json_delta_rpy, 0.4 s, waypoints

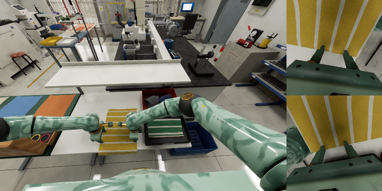R 350 38 20, -1 1 -100, 100 -2 -1, 61. L 355 259 20, -1 1 -100, -100 1 1, 61. Base. Head -3 48. Camera 112 -4 687, 67 -3 -74, -5 -100 0

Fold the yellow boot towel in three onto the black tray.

{"right": {"position": {"x": 0.1, "y": 0.5, "z": -6.7}, "rotation": {"roll": 0.1, "pitch": -0.1, "yaw": 0.0}}, "left": {"position": {"x": -0.2, "y": 0.3, "z": -6.2}, "rotation": {"roll": 0.0, "pitch": -0.1, "yaw": 0.0}}, "head": {"pan": -0.1, "tilt": 0.1}}
